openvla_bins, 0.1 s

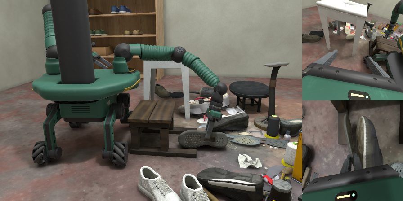R 303 190 1332, -23 96 15, -4 -16 99, 11. L -319 -252 1807, 83 55 11, -9 32 -94, 110. Base. Camera 687, -3 -95 -30

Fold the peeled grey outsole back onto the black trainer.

128 130 130 122 129 127 22 128 128 128 128 128 128 255 128 128 128
